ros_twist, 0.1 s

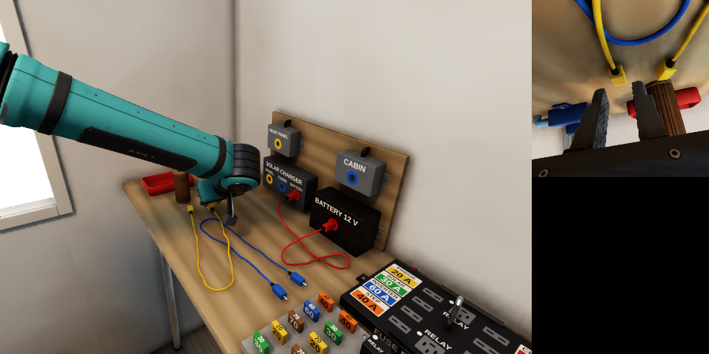R 505 306 37, -20 69 -70, -96 -27 0, 25. Camera 441 -390 436, 26 86 -43, 96 -27 3

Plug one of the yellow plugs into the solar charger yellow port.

twist: {linear: {x: -0.004, y: 0.010, z: -0.052}, angular: {x: 0.00, y: 0.00, z: 0.00}}
gripper: {position: 0.025}
